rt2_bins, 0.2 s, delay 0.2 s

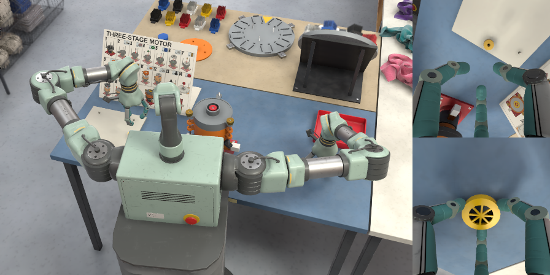R 382 -495 815, 0 0 -100, 18 -98 0, 52, tips 0 -35 145, 29 18 145, -29 18 145. L 462 236 930, 0 0 -100, 63 78 0, 42, tips 0 29 146, 25 -14 146, -25 -14 146. Base. Camera -789 -188 2211, 67 8 -74, 11 -99 0

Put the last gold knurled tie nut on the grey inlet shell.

0 128 128 128 128 128 128 187 128 128 128 128 128 128 128 128 128 129 131 114 128 129 133 179 128 128 128 128 128 128 128 128 128 128 128 128
